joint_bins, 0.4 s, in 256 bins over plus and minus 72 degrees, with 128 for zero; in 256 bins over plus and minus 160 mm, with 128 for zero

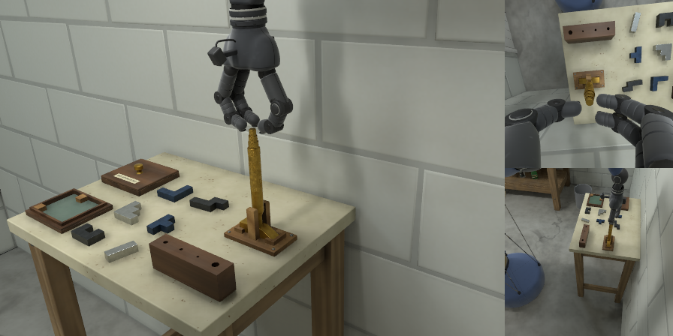R joints 116 15 -127 86 -62 27 84, 868 -53 220, 0 0 -100, 25 97 0, 21, tips 0 -23 158, 15 21 160, -15 21 160. Torso joints 681. Camera 188 -532 509, 74 54 -40, 56 -83 -7

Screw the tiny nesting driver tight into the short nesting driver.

128 128 128 128 128 128 128 13 128 133 128 128 121 128 128 121 128 128
